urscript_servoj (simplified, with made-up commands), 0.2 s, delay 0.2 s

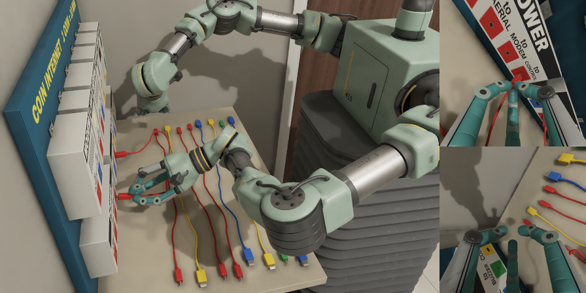R joints 105 11 -126 69 128 -122 -1, 612 -259 975, 5 -70 -71, -5 71 -71, 21, tips 0 -19 147, 16 9 146, -16 9 146. L joints 77 24 -96 107 42 -104 -51, 651 85 942, 91 8 -41, 41 3 91, 5, tips 0 11 147, 9 -5 148, -8 -5 148. Torso joints 341. Base. Camera 556 709 1504, -12 -80 -58, -99 15 0
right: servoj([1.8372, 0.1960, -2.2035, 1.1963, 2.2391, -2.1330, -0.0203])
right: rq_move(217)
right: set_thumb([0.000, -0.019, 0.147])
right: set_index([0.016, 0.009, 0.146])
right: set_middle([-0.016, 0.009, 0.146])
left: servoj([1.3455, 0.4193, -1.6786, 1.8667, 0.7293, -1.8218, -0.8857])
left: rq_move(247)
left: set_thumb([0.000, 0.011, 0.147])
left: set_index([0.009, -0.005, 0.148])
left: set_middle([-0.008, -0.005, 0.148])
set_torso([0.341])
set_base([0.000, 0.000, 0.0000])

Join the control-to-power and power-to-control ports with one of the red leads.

right: servoj([1.8347, 0.1946, -2.2026, 1.1912, 2.2379, -2.1332, -0.0235])
right: rq_move(216)
right: set_thumb([0.000, -0.019, 0.146])
right: set_index([0.017, 0.010, 0.146])
left: servoj([1.3153, 0.4151, -1.7040, 1.8594, 0.5965, -1.8360, -0.8447])
left: rq_move(255)
left: set_thumb([0.000, 0.004, 0.144])
left: set_index([0.001, 0.000, 0.143])
left: set_middle([0.001, 0.000, 0.142])
set_base([0.000, 0.000, 0.0001])
